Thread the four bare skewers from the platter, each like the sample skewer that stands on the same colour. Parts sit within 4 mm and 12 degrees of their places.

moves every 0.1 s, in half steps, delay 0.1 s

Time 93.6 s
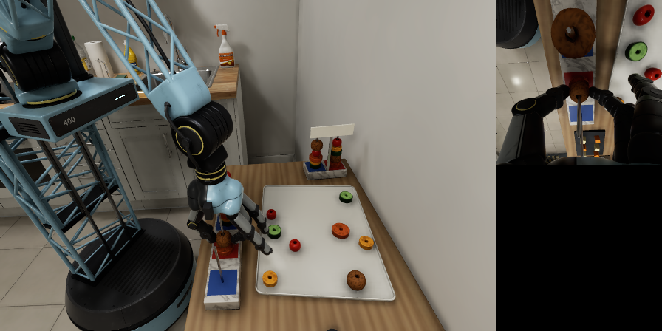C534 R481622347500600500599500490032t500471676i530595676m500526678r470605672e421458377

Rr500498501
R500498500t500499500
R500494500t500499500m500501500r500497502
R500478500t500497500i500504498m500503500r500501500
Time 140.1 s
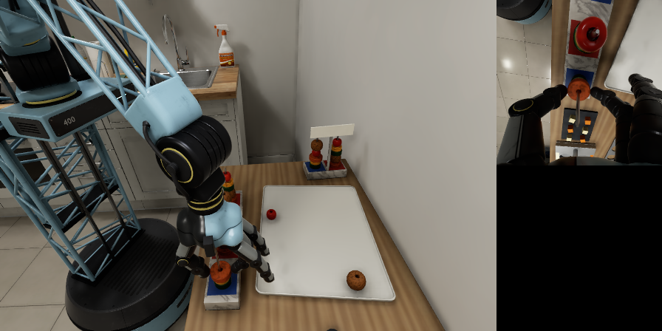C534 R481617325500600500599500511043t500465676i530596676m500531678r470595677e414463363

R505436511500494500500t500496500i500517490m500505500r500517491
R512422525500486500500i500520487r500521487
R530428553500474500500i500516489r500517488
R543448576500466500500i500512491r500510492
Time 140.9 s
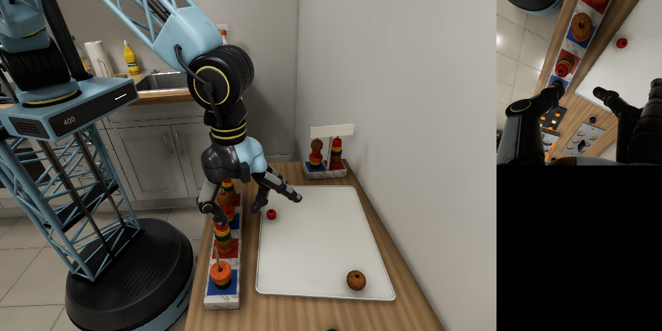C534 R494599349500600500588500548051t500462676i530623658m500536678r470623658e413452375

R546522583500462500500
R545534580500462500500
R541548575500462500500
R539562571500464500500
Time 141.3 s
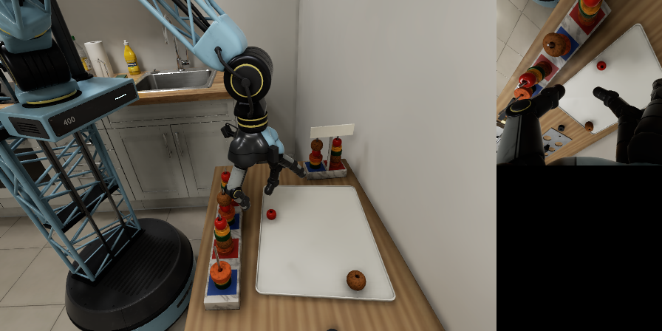C534 R504606366500600500571501570051t500462676i530625657m500536678r470624657e422457378

R534576561501464498500
R527580549501466498500
R517566533501474498500
R509544518500484500500
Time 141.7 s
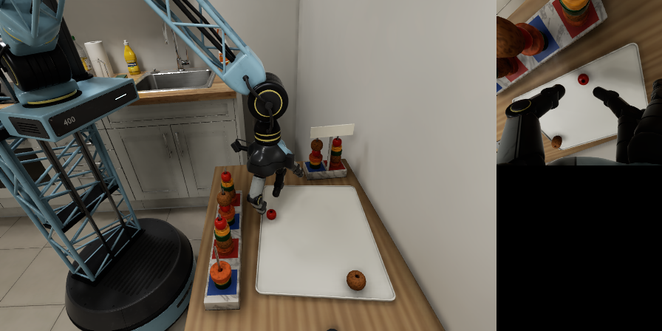C534 R510621376499600500552500585051t500462676i530625657m500536678r470624657e432468378

R504520508
hold
hold
hold
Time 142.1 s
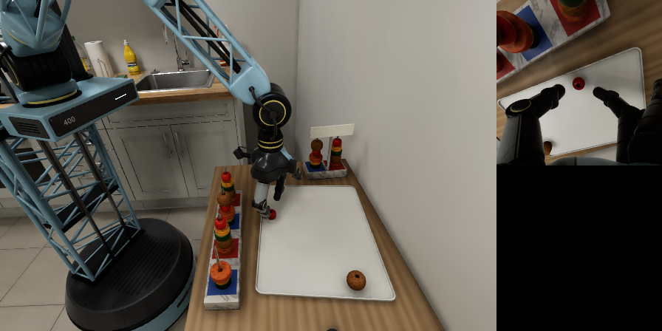C534 R511624377499600500550500587051t500462676i530625657m500536678r470624657e433470378

hold
R500526500t500502500m500498500
R498548499t500505500m500495500
R500548500t500509500m500491500
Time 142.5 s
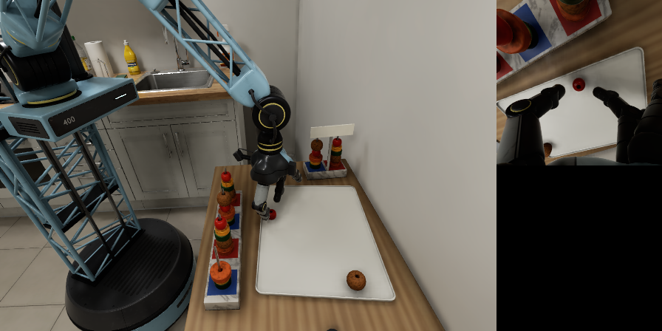C534 R511631377499600500550500587045t500464676i530625657m500533678r470624657e435473378

R500530500t500511500m500490500
Rt500512500m500489500
Rt500511500m500489500
R500502500t500503499i500499501m500495499r500499501
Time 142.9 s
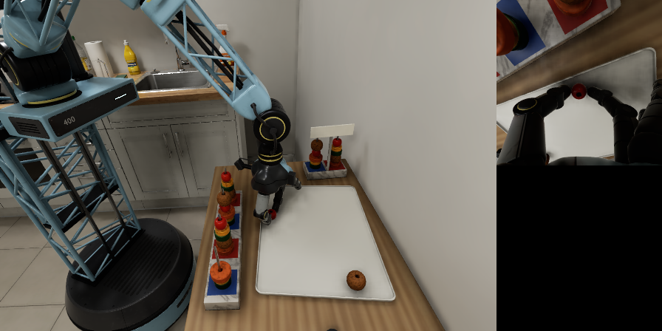C534 R511633377499600500550500587025t500475676i530625657m500523679r470624657e437475378

R500500500t500504498i500495505m500492497r500494505
R498488499500502500500t500506497i500493506m500488495r500493506
R496468495500506500500i500493506m500489496r500492506e482478495
R487440480500516500500t500508498i500492506m500489497r500492506
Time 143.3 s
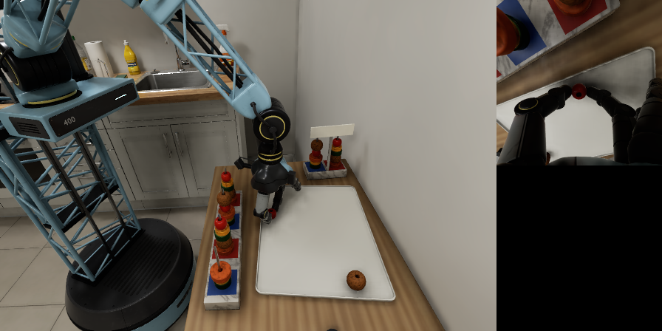C534 R510628377500600500553500585024t500475675i530618663m500522678r470617663e435473378

R477424458500526500500i500492506r500492506
R468420440500532500500i500492506r500492505
R462426431500536500500i500492505m500488496r500492505
R459434425502538501500i500492505r500492505
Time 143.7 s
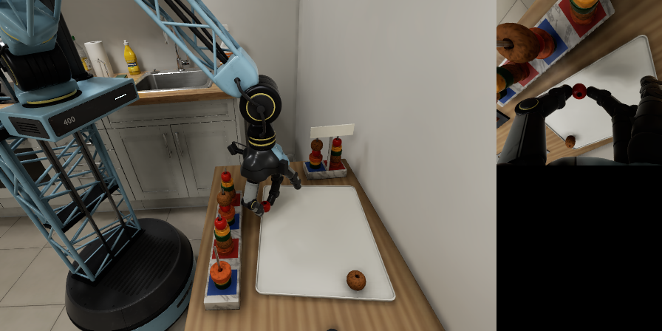C534 R503612364500600500572500570024t500476676i530608670m500522678r470607670e425461376

R457440421502538501500i500493504r500492505
R456444418502538501500i500493504r500492504
R454448417500536500500r500493503
R453454416499536502500i500496502r500494503
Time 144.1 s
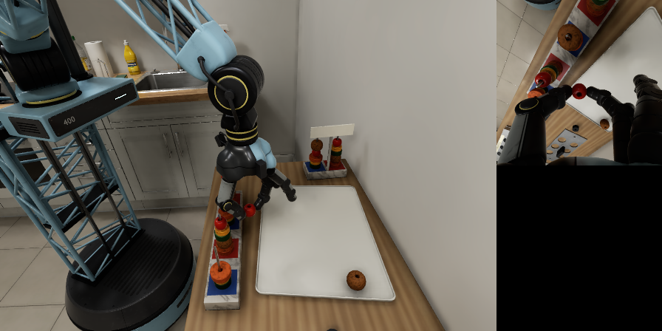C534 R494602349500600500586499550024t500476676i530601674m500522678r470598675e414454373

R452458413499536502500
R452466413500534500500i500497501
R453472416500530500500
R462486434502522501500i500497501
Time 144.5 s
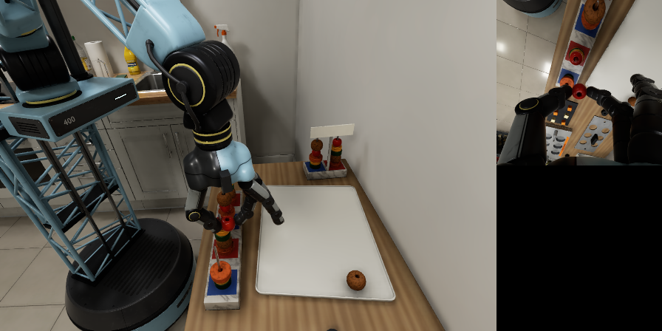C534 R484594331500600500596500528024t500476676i530597675m500522678r470595676e406450370

R477498458502514501500
R491504482499506502500
R496500495
hold
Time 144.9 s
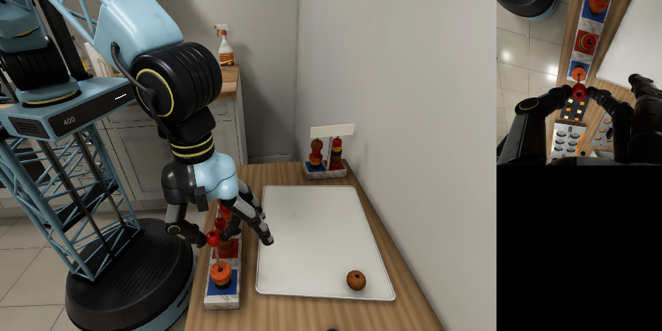C534 R481594325500600500598500521024t500476676i530595676m500522678r470595677e404450368

R500500500
hold
R500504500
R498508499
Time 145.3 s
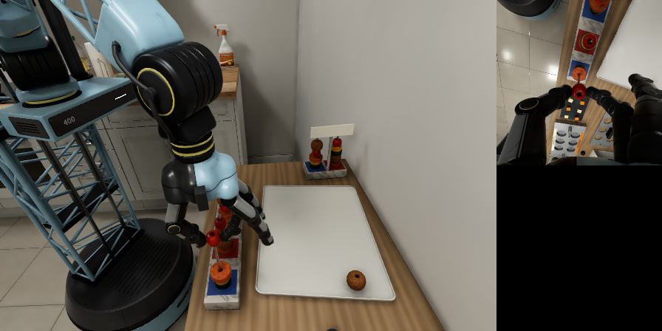C534 R481594325500600500598500521024t500476676i530595676m500522678r470595677e404451368

R498516499
R500528500
R500552500
R500574500e519540474
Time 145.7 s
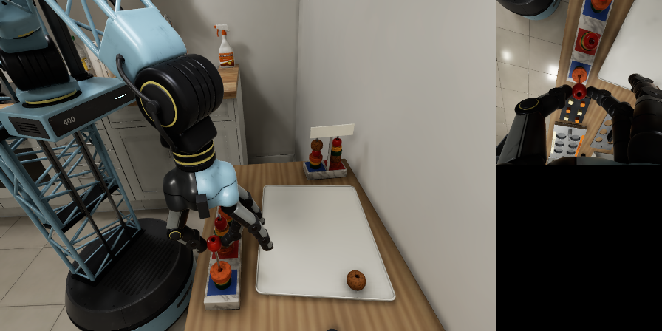C534 R481601325500600500598500521024t500476676i530595676m500522678r470595677e407454367

R499578502
R500566500
R501536503
R499512502
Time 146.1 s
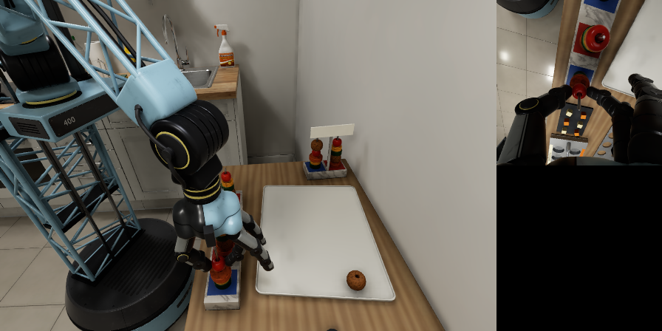C534 R481614325499600500598500521023t500475676i530595676m500522678r470595677e411462362

hold
hold
R501504498t500505498i500499500m500491497
R500508500t500502499i500499500m500497499
